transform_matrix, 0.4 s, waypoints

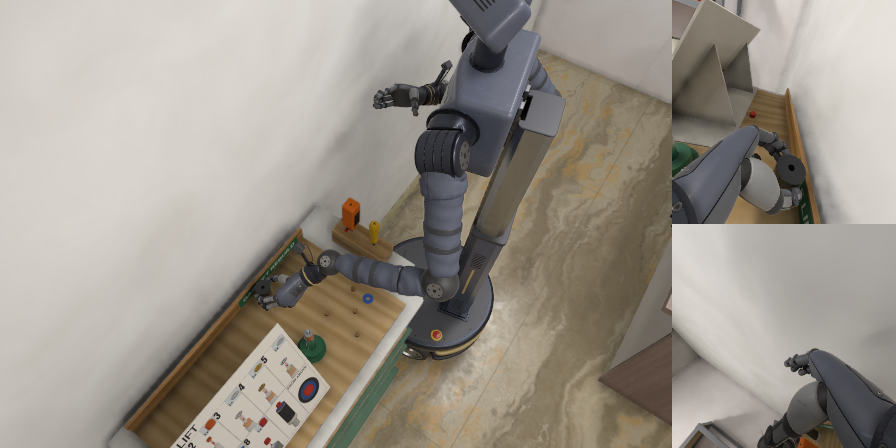R 265 -58 379, -5 96 28, 99 1 15, 96, tips 15 -12 123, 21 106 124, 4 106 125, -13 107 122, -28 104 102. L 439 523 116, 81 3 -58, 4 -100 0, 43, tips 15 -15 125, 24 -73 126, 6 -73 126, -10 -40 66, -21 -39 60. Camera -21 972 1500, 22 -46 -86, -92 -40 -2
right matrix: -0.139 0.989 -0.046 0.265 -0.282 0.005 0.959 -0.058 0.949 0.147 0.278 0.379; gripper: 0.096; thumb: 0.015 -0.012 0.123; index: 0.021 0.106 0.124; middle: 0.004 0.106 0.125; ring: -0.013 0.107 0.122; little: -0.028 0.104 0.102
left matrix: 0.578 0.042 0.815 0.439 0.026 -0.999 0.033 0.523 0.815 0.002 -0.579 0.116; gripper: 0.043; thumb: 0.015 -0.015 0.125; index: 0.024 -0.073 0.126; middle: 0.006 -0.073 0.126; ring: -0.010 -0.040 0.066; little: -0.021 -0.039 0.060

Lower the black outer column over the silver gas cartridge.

left matrix: 0.578 0.042 0.815 0.439 0.026 -0.999 0.033 0.523 0.815 0.002 -0.579 0.122; gripper: 0.026; thumb: 0.016 -0.034 0.121; index: 0.023 -0.065 0.124; middle: 0.006 -0.063 0.123; ring: -0.010 -0.040 0.061; little: -0.020 -0.040 0.056
